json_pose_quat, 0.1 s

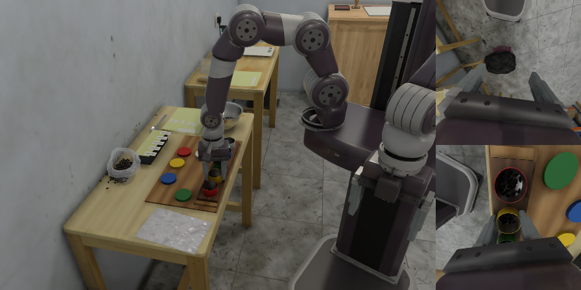R 261 -440 39, 0 0 -100, 63 -78 0, 47. L 404 90 280, 0 0 -100, 0 100 0, 94. Base. Camera 934 162 755, -63 -55 -55, -63 77 -4
{"right": {"position": [0.261, -0.440, 0.039], "rotation": [0.000, 0.943, 0.331, 0.000], "gripper": 0.047}, "left": {"position": [0.404, 0.090, 0.280], "rotation": [0.001, 0.000, -1.000, -0.001], "gripper": 0.094}, "base": [0.000, 0.000, 0.000]}

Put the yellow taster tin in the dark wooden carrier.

{"right": {"position": [0.260, -0.440, 0.038], "rotation": [0.000, 0.944, 0.331, -0.001], "gripper": 0.058}}
